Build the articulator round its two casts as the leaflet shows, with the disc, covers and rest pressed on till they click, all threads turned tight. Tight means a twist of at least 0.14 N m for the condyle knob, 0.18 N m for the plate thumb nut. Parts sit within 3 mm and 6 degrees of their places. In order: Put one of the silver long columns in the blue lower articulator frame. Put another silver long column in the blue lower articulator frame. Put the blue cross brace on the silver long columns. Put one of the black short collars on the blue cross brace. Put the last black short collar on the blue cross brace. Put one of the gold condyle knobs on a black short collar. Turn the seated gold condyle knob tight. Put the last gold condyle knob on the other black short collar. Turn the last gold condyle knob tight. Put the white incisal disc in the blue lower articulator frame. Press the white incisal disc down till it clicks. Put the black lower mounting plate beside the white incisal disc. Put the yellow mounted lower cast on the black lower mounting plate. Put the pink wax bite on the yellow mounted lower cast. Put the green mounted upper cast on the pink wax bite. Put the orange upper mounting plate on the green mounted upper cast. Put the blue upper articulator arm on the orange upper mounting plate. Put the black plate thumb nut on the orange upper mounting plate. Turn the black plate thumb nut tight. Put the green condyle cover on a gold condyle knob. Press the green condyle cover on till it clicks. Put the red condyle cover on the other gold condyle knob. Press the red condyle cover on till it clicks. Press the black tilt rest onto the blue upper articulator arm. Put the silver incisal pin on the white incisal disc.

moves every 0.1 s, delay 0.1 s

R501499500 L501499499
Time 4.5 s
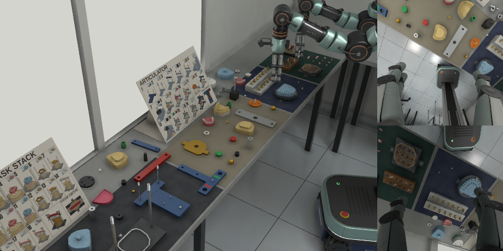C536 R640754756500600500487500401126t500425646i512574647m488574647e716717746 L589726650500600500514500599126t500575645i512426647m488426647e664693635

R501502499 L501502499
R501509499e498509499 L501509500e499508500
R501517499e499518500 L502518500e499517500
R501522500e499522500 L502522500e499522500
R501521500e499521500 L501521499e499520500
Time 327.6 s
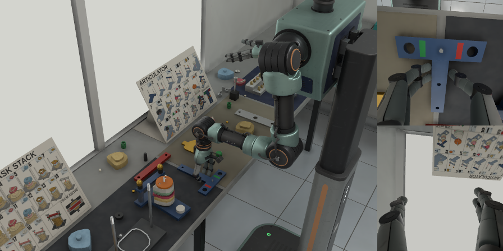C536 R554723689420524554447512416126t500425646i512574647m488574647e668725618 L513802571500600500442500419033t500525647i512475647m488475647e577731526

Lt500492499i500502500
Lt500493499
Lt500495498i500504499m500504499
Lt500491497i500508498m500508498
Lt500486495i500512497m500511497
Lt500485495i500512497
Lm500510497
hold
Li500511497
L501503500
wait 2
L500491500
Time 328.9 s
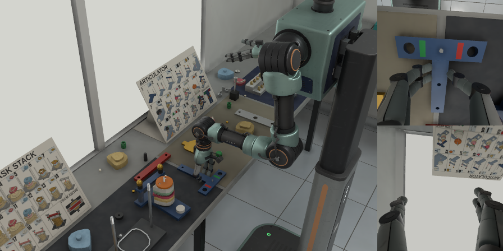C536 R554723689420524554447512416126t500425646i512574647m488574647e668725618 L513802572500600500442500419027t500522646i512477647m488477646e576731526

L499479501501499500500
L493470504501496500500
L488470508500492500500
L479471514500487500500
L472474519500482500500
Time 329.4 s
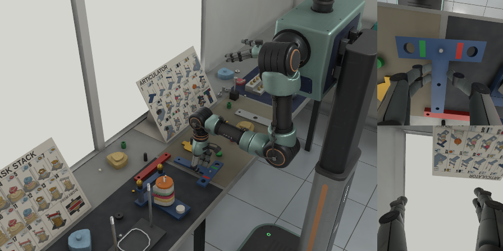C536 R553723689420524554447512416126t500425646i512574647m488574647e668725618 L508789575500600500452500412027t500521646i512477647m488477646e572732529

L464477523500476500500
L458479525500472500500
L455481524500468500500
L456483521500466500500
L459484516500465500500
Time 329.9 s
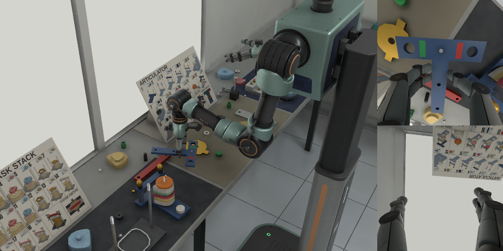C536 R553723689420525554447512416126t500425646i512574647m488574647e668725618 L486779588500600500502500400027t500521646i512477647m488477646e550731541

L462484512500465500500
L466485507500465500500
L468485503500465500500
L472485497500466500500
L475485494500465501500
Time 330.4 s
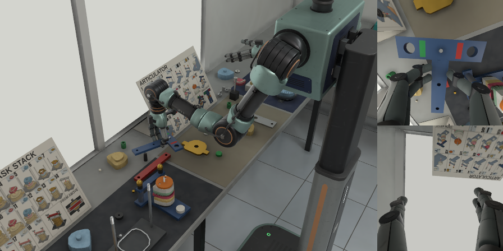C536 R553723689420525554447512416126t500425646i512574647m488574647e668724618 L468772592501600500561499421027t500521646i512477647m488477646e532725546

L478485488500465501500
L481485484500466501500
L484485479501466500500
L486485475500465500500
L489485470500465500500
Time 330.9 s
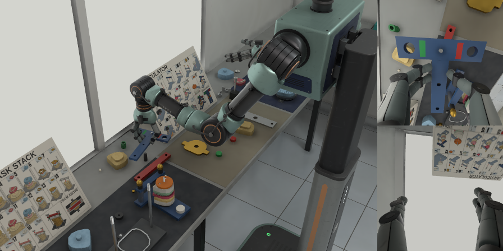C536 R553723689420525554447512416126t500425646i512574647m488574647e668724618 L457765583501600500596499474027t500521646i512477647m488477646e522721540

L492485466500465500500
L496486461500465500500
L499486456500465500500
L503487452500466500500
L505489449500467500500
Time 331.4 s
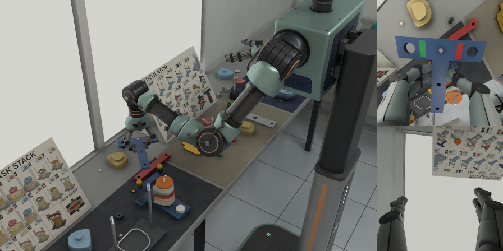C536 R553723689420525554447512416126t500425646i512574647m488574647e668724618 L455758561500600501593499537027t500521646i512477647m488477646e519717517

L507494451500470500500
L508499454500473499500
L507506463500479499500
L506511472499484500500
L505514482499490500500
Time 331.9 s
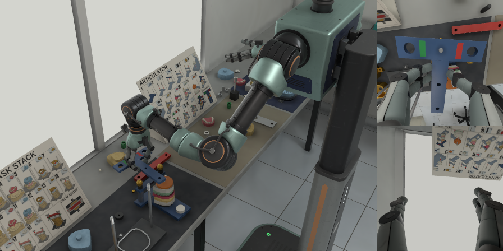C536 R553723689420524554447512416126t500425646i512574647m488574647e668724618 L457760539501600500568499573027t500521646i512477647m488477646e521707492

L504514490500495500500
L503510496500498500500
L502504499
hold
L501498500
